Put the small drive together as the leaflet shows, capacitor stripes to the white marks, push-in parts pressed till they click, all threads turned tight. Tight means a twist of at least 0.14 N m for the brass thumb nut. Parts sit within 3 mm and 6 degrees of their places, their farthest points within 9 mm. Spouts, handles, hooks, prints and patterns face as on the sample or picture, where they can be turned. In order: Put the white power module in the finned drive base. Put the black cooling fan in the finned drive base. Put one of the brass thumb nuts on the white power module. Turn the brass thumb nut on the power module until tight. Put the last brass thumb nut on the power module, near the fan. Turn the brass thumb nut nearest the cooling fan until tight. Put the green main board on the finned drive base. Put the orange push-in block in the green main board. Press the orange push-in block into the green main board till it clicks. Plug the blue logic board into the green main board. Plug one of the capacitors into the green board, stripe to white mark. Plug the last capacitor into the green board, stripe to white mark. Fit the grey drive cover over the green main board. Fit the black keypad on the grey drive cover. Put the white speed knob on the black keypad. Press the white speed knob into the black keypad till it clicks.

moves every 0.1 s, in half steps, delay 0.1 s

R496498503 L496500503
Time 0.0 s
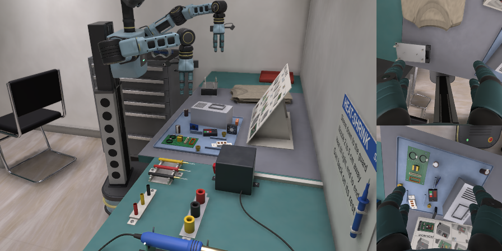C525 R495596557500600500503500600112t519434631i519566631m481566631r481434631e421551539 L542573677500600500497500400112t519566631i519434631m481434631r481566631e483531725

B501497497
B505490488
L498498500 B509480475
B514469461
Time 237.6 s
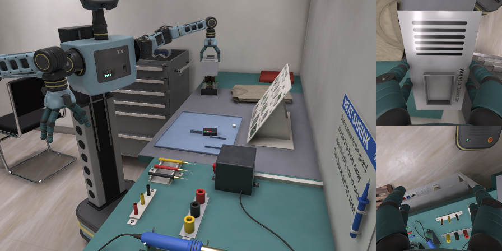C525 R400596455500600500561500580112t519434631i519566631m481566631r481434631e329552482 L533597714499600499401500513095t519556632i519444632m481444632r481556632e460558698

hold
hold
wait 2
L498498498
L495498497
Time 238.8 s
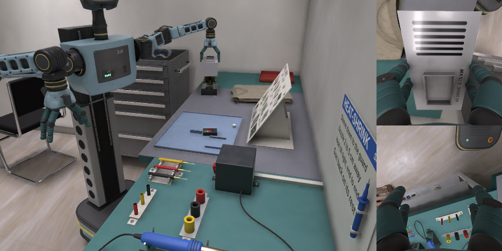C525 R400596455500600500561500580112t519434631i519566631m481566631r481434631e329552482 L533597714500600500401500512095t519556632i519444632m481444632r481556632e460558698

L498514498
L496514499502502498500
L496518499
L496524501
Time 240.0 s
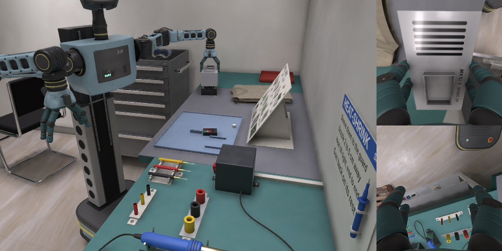C525 R400596455500600500561500580112t519434631i519566631m481566631r481434631e329552482 L533616713500600500401500513095t519556632i519444632m481444632r481556632e457560699

L498526500
L498524502
L500524502
L500524502
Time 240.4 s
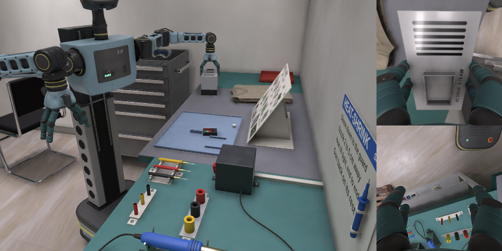C525 R400596455500600500561500580112t519434631i519566631m481566631r481434631e330552482 L533620713500600500401500513095t519556632i519444632m481444632r481556632e458561699

Lt500463500
L502522502t500465500i500556493m500556493
hold
hold
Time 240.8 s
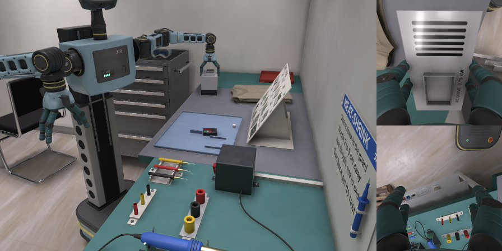C525 R399596454500600500561500580112t519434631i519566631m481566631r481434631e330552482 L532620713500600501401500513095t519555632i519444632m481444632r481556632e458561698

L502510502
L502500502
L502498502
Lt500473501i500543498m500543498r500457498
Lt500491501i500515502m500514502r500485502
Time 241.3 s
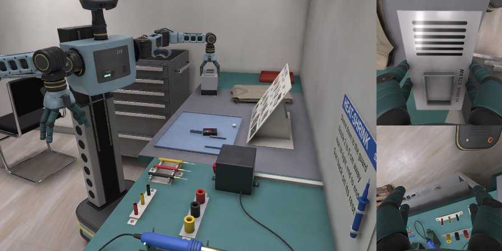C525 R400596455500600500561500580112t519434631i519566631m481566631r481434631e329552482 L533620713500600500401500513096t519556632i519444632m481444632r481556632e458561699

Lt500501500i500499500m500499500r500501500
Lt500503500i500497500m500497500r500503500
Lt500503501i500496501m500496501r500503501
hold
Li500499500m500499500
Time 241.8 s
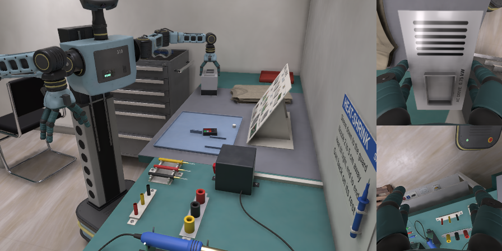C525 R400596455500600500561500580112t519434631i519566631m481566631r481434631e329552482 L533620713500600500401500513104t519561631i519440632m481440633r481561632e458561699

hold
L498496500
L498482498
L499464492
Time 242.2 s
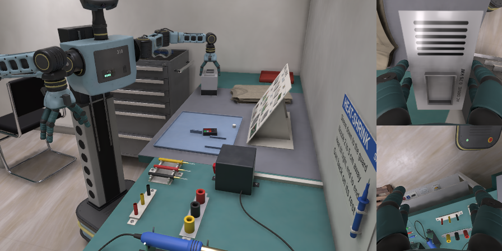C525 R400596455500600500561500580112t519434631i519566631m481566631r481434631e329552482 L533619713500600501401500513105t519561632i519440632m481440633r481562633e458561699

L496452462
L494452428500498500500t500501500i500499500r500498500
L492460392t500502499i500498499m500498499r500500499
L489472368t500496499i500503499m500502499r500499498
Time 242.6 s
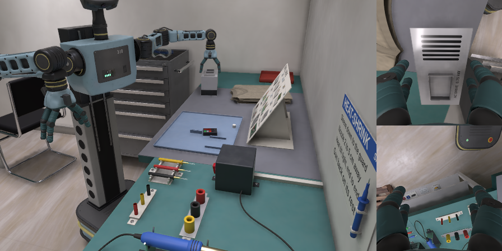C525 R400596455500600500561500580112t519434631i519566631m481566631r481434631e329552482 L533612705500600501401500512106t519562632i519439632m481440632r481560633e456559699

L487484356t500490499i500509499m500509499r500492498
L488492350498498500500t500489500i500510499m500510499r500491499e508506499
L488498348t500489500i500510500m500510500r500489500
L488500346498498500500t500495500i500504500m500508500r500496500
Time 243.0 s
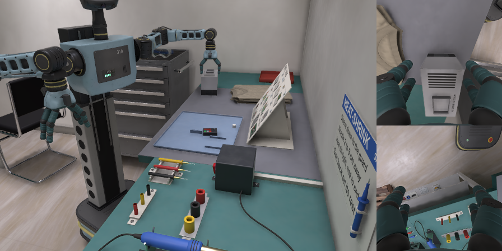C525 R400596455500600500561500580112t519434631i519566631m481566631r481434631e329552482 L531610682501600501401500511085t519550631i519449631m481449631r481552631e456559699

L488504346498498500500t500496500i500505500m500504500r500495500
L488506346t500497500i500504500m500503500r500496500
L488508346498498500500m500502500r500496500
L488510348498498500500t500497500i500505500m500505500r500495500
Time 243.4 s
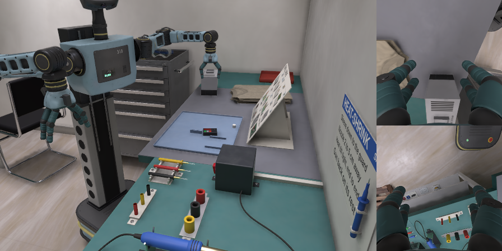C525 R400596455500600500561500580112t519434631i519566631m481566631r481434631e329552482 L529611658501600501401500510076t519545631i519454631m481454632r481547631e463560697

L488512348t500490500i500514500m500515500r500486500
L488514348498498500500t500497500i500504500m500503500r500496500
L488516348t500503500i500497500m500497500r500502500
L488516348498496500500
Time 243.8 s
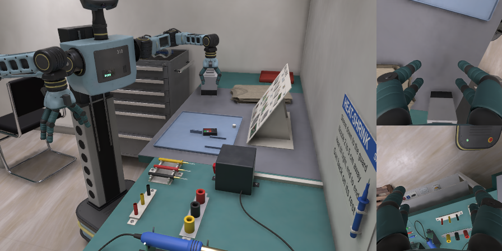C525 R400596455500600500561500580112t519434631i519566631m481566631r481434631e329552482 L528613637500600501400500509063t519540631i519461631m481461632r481539631e473561692

L488518348
L488518348
L488520348498498500500
L488520348e583520394
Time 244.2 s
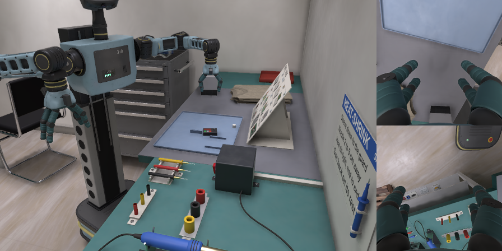C525 R400596455500600500561500580112t519434631i519566631m481566631r481434631e329552482 L526616613500600501400500508073t519545631i519455631m481456632r481544631e487564681

L488522350
L488524350498498498500
L489526352
L489528352498498498500
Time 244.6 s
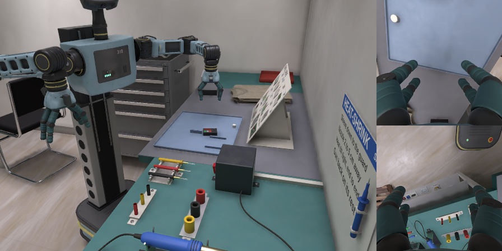C525 R400596455500600500561500580112t519434631i519566631m481566631r481434631e329552482 L524620586500600501400499506074t519545631i519455631m481456632r481544631e502568659

L489530352498498498500
L489534352e525516362
Re498492502 L490538358498498498500
L490542372
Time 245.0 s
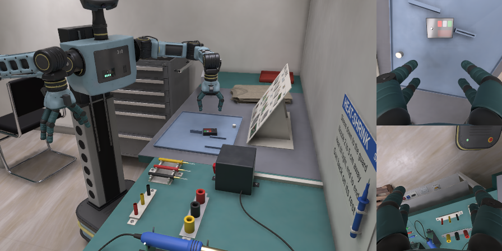C525 R400596455500600500561500580112t519434631i519566631m481566631r481434631e329552482 L522624565499600501400499505074t519545631i519455631m481456632r481544631e506571643

L494544404498498498500
L495544438
L499532470
hold
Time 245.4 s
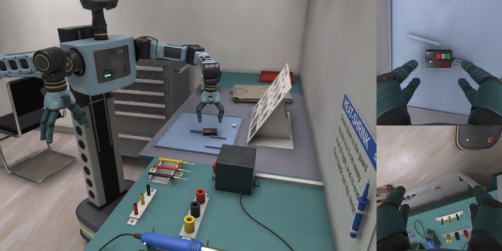C525 R400596454500600500561500580112t519434631i519566631m481566631r481434631e329551483 L521632549500600501400499504074t519545631i519455631m481456632r481544631e506574624

L500506500
hold
hold
hold
hold
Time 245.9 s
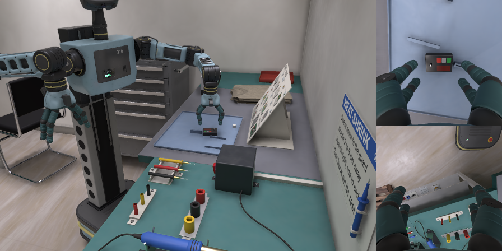C525 R400596454500600500561500580112t519434631i519566631m481566631r481434631e329551483 L521633549500600500400500504074t519545631i519455631m481456632r481544631e506574624

hold
L501500504
hold
L501500504
L501498504
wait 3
L498522502
L498542502
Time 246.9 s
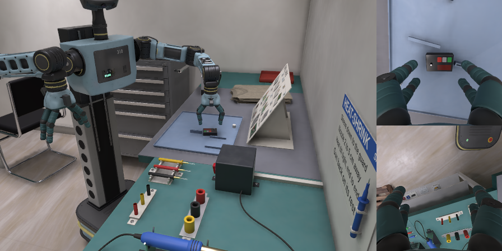C525 R400596454500600500561500580112t519434631i519566631m481566631r481434631e329551483 L521633549500600500400500504074t519545631i519455631m481456632r481544631e506574624

L498558502
L498556502
L498544502
L499530504498500500500
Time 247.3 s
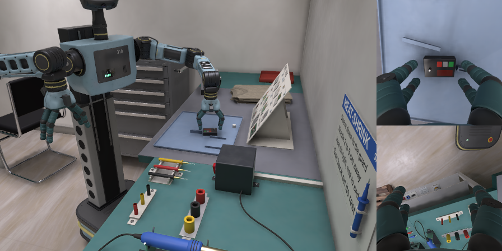C525 R400596454500600500561500580112t519434631i519566631m481566631r481434631e329551483 L521641549500600500400500504074t519545631i519455631m481456632r481544631e505578624

hold
hold
L498502502
hold
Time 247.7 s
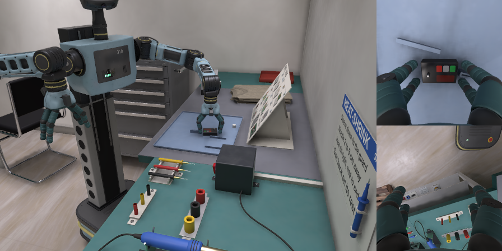C525 R400596454500600500561500580112t519434631i519566631m481566631r481434631e329551483 L521644549500600500400500504074t519545631i519455631m481456632r481544631e505579624

Lt500490500i500510500m500509500r500491500
Lt500492500i500512500m500511500r500488500
Lt500497500i500503500m500502500r500497500
Lt500496499i500505499m500504499r500495499
Lt500482497i500525495m500525495r500475495
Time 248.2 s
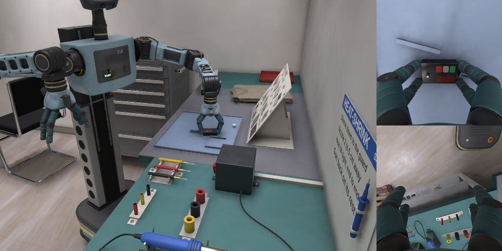C525 R400596454500600500561500580112t519434631i519566631m481566631r481434631e329551483 L521644549500600500400500504060t519538631i519461631m481461631r481538631e505579624

Lt500470492i500544485m500544485r500457485
Lt500467490i500549480m500549480r500452481
Lt500472493i500544485m500543485r500458485
Lt500477495i500538489m500537489r500464489
Lt500480496i500533491m500533491r500469492
Lt500482497i500530493m500529493r500472494
Lt500484498i500528495m500527495r500475495
Lt500485498i500526495m500526495r500476495
Li500525495m500525495
L500496502i500526495m500526495
L499484506i500527495
L500468514500502500500
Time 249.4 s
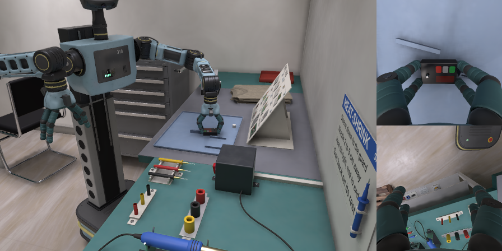C525 R400596454500600500561500580112t519434631i519566631m481566631r481434631e329551483 L521644549500600500400500504059t519537631i519462631m481462631r481537631e505579624

L501454540500510500500
L504448570500520500500
L506446605500528500500e505470601
L508448627500534500500e498466618
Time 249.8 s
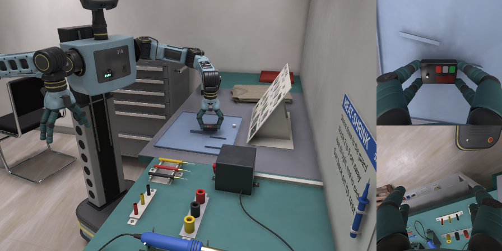C525 R400596454500600500561500580112t519434631i519566631m481566631r481434631e329551483 L522637556500600500401500510059t519537631i519462631m481462631r481537631e506576633

L508452641500538500500
L509454645500540502500
L507458647502540502500
L507462647502540502500
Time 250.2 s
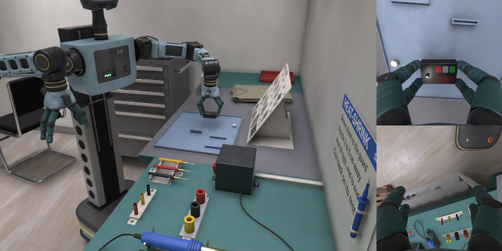C525 R400596455500600500561500580112t519434631i519566631m481566631r481434631e329551483 L523631574501600499404501528059t519537631i519462631m481462631r481537631e504572649

L507464649502540502500
L507464649502542502500
L507466649502542502500
L507466649502542500500
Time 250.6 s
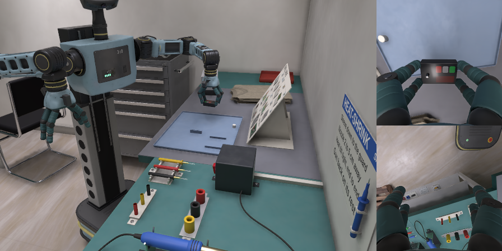C525 R400596455500600500561500580112t519434631i519566631m481566631r481434631e329551482 L525624600500600499414501550059t519537631i519462631m481462631r481537631e494567673

L507468649502540500500
L508468651502540502500
L508468651502540502500
L508470651500542502500e415482561
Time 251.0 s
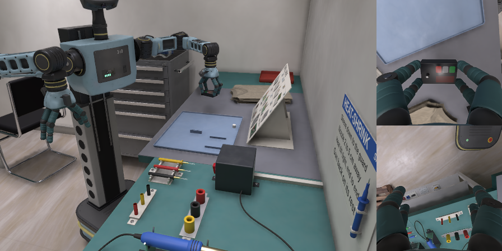C525 R400596455500600500561500580112t519434631i519566631m481566631r481434631e329551482 L527619623500600500427501568059t519537631i519462631m481462631r481537631e481562687

L508470651500542500500e414486553
L507472649500542500500e418490544
L507472649502542500500e423492538
L507474649502542500500e436494527
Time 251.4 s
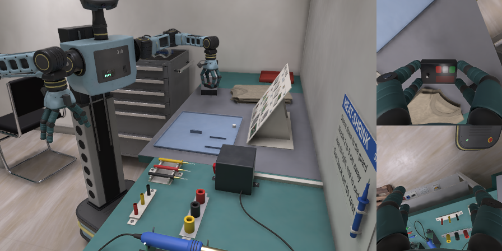C525 R400596455500600500561500580112t519434631i519566631m481566631r481434631e329552482 L528615643500600499442501581059t519537631i519462631m481462631r481537631e470561694

L508474651502542500500
L508476651502540500500
L508476651502540500500
L506478651502540500500
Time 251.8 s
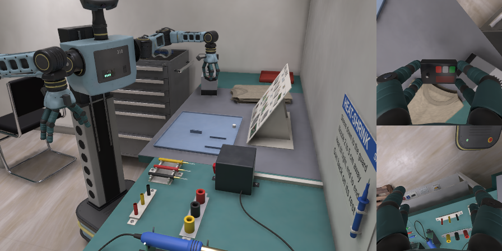C525 R400596455500600500561500580112t519434631i519566631m481566631r481434631e329552482 L530611669500600499464501593059t519537631i519462631m481462631r481537631e458559698

L506480653502542500500
L508480653502542500500
L508484653502542500500e502500500
L508486651502542500500e516506497
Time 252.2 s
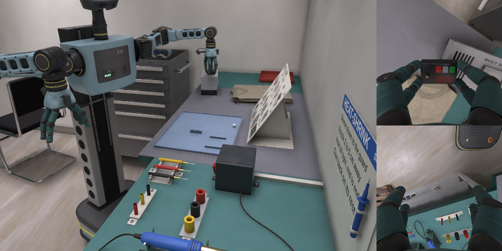C525 R400596455500600500561500580112t519434631i519566631m481566631r481434631e329552482 L532608690500600499483501599059t519537631i519462631m481462631r481537631e456559699

L506494643502540500500
L506502631502536500500
L502514597502526500500
L501522565502518500500
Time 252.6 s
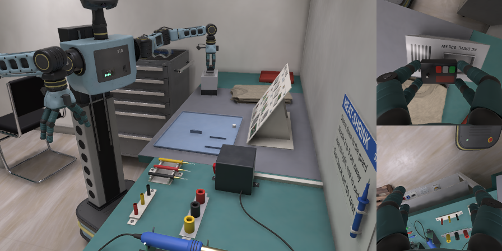C525 R400596455500600500561500580112t519434631i519566631m481566631r481434631e329551482 L533607715500600499507501600059t519537631i519462631m481462631r481537631e460559698

L500520533
hold
hold
L498500500502500498500
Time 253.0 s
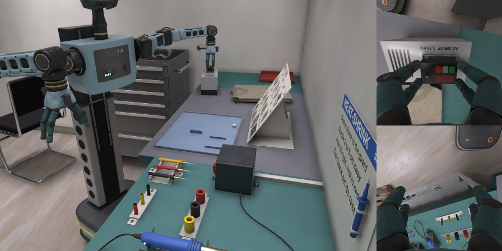C525 R400596455500600500561500580112t519434631i519566631m481566631r481434631e329551482 L534610721500600499513501599059t519537631i519462631m481462631r481537631e461560697

L498498500
hold
hold
hold
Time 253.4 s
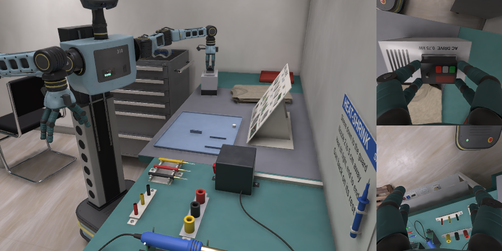C525 R400596455500600500561500580112t519434631i519566631m481566631r481434631e329551482 L534610721500600500513500599059t519537631i519462631m481462631r481537631e461560698

hold
L498498498
hold
hold
L496498499
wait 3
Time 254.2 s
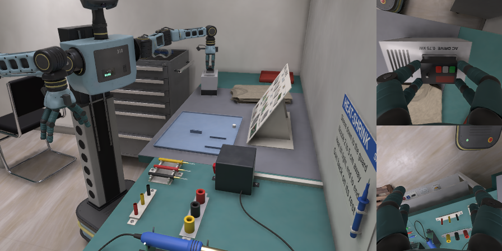C525 R400596455500600500561500580112t519434631i519566631m481566631r481434631e329551482 L534610720500600500513500599059t519537631i519462631m481462631r481537631e460560698

L498504500500500502500
L496508501
L496512501
L496514501
L498516500
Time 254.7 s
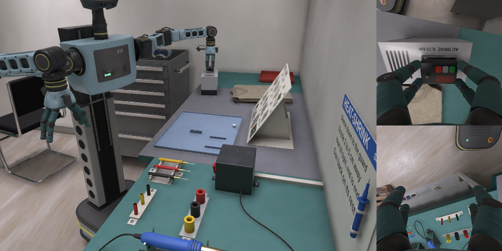C525 R400596455500600500561500580112t519434631i519566631m481566631r481434631e329551482 L533611720499600500513500599059t519537631i519462631m481462631r481537631e461560698

L498518500
L498520500
L500522502
L500522502
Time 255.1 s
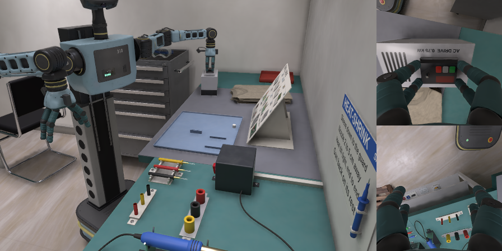C525 R400596455500600500561500580112t519434631i519566631m481566631r481434631e329551482 L533614721499600500513500599059t519537631i519462631m481462631r481537631e461560698

L501522504
L501522504
L501522504
Lt500483498r500474495
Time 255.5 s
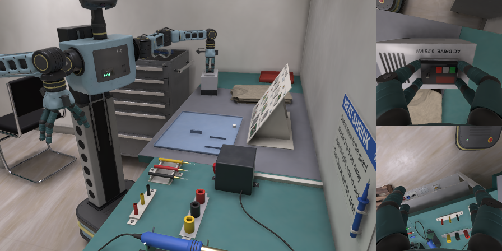C525 R399596454500600500561500580112t519434631i519566631m481566631r481434631e329551482 L533615721500600500513500599059t519537630i519462631m481462631r481538631e461560697

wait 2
L501510504
L501502504
L501500504
L501500504t500487499i500520497m500520497r500480497
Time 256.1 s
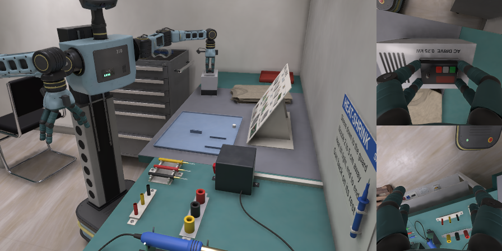C525 R400596455500600500561500580112t519434631i519566631m481566631r481434631e329551482 L533614721500600500513500599059t519537630i519462631m481462631r481537631e461560698

Lt500496500i500507500m500507500r500493500
Lt500502500i500499500m500499500r500502500
Lt500504500i500498500m500498500r500504500
Lt500505500i500496500m500496500r500506500
Lt500507500i500494500m500494500r500507500
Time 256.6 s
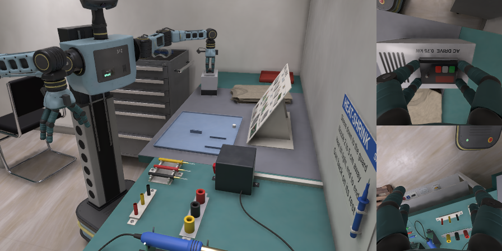C525 R400596455500600500561500580112t519434631i519566631m481566631r481434631e329551482 L534614721500600500513500599064t519539631i519459631m481459631r481539631e461560698

Lt500505500r500505500
Li500498500m500498500
L498494498r500501500
L497478496
